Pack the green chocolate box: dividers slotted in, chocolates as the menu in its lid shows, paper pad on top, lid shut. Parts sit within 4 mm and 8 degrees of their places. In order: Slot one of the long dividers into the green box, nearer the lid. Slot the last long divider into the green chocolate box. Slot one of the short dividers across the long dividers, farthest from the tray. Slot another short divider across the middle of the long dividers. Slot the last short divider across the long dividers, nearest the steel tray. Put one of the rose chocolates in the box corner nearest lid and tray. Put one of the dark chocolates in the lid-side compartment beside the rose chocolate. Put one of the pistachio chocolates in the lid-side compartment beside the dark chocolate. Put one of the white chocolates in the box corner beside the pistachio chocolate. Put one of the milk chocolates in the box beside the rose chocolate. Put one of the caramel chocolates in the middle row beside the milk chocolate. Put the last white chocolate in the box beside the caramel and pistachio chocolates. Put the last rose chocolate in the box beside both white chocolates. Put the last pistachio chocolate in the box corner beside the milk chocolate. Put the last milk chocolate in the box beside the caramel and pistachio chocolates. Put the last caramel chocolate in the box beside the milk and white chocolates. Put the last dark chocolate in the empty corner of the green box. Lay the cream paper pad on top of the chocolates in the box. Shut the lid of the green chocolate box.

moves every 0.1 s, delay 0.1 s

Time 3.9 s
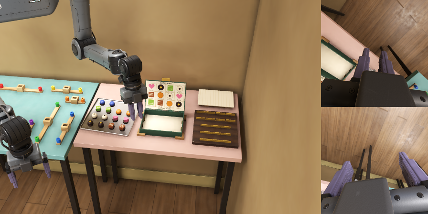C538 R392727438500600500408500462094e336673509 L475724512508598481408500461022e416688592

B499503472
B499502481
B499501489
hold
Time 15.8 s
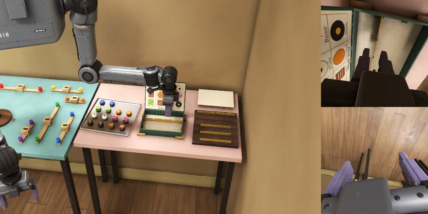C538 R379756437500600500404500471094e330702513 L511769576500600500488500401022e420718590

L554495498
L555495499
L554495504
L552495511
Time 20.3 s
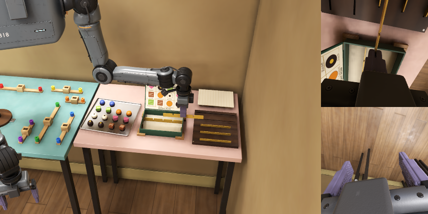C538 R379756437500600500404500471094e330702512 L523766568503600500488500401002e434717588

L452502493499500500500
L466506495
L481510497500500500500
L493508498
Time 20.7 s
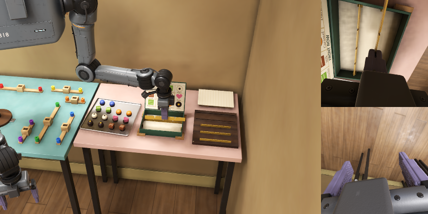C538 R379756437500600500404500471094e330702512 L503767565504600499488500401002e416717593

hold
hold
hold
L500503500
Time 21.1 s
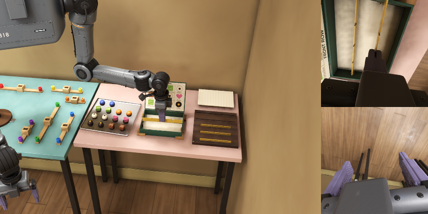C538 R379756437500600500404500471094e330702513 L502769564504600500488500401002e414717594

L499505501
L499506500
L499505500
L499503500
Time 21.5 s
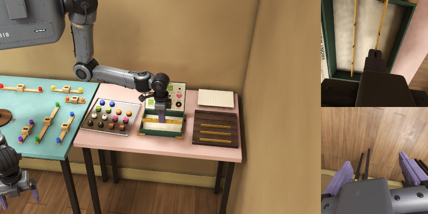C538 R379756437500600500404500471094e330702513 L501772565504600500488500401002e414717594

L498502501
L498503501
L499505500
L500507500500500501500
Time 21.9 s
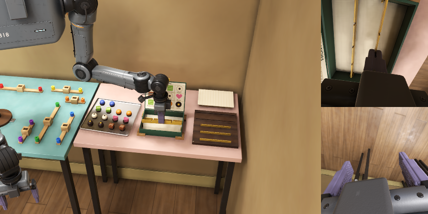C538 R379756437500600500404500471094e330702513 L501773565504600500488500401002e413717594

L500508500500500502500
L501509500500500502500
L501511500500500502500
L500511500
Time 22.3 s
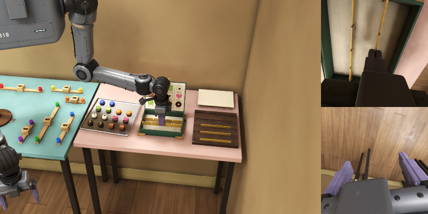C538 R379756437500600500404500471094e330702513 L501777565501600500488500401002e414717593

L500509500
L500505500
hold
hold
